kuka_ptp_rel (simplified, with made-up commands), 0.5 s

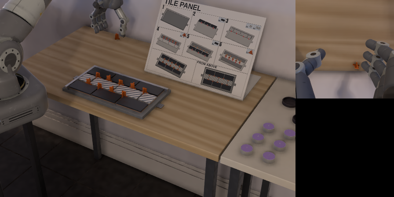R joints -19 54 23 66 -41 75 -88, 653 357 104, -1 0 -100, -33 95 0, 90, tips 0 -58 176, 30 55 178, 0 55 178, -30 55 178. Torso joints 744. Base. Camera -239 -1129 906, 49 67 -56, 80 -60 -2

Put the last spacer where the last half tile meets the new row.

PTP_REL {A1 -0.62, A2 1.02, A3 0.14, A4 -2.02, A5 -0.60, A6 1.07, A7 -2.32}
GRIP(90.3)
